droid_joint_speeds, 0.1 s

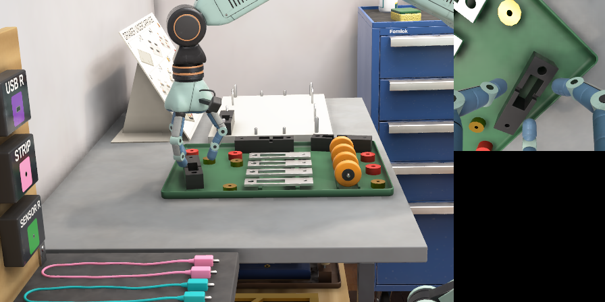R joints -16 43 63 -3 63 1, 592 170 821, 1 0 -100, 96 27 1, 58, tips 0 -37 146, 32 19 147, -32 19 147. Torso joints 159. Base. Camera 243 1546 1238, 19 -94 -28, -98 -19 -4

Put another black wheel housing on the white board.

[-0.01, 0.11, -0.20, 0.00, 0.11, -0.05, 0.59, 0.000, 0.000, 0.000, 0.000, 0.000, 0.000, 0.000, 0.000, 0.000, 0.000, 0.000, 0.000, 0.00]
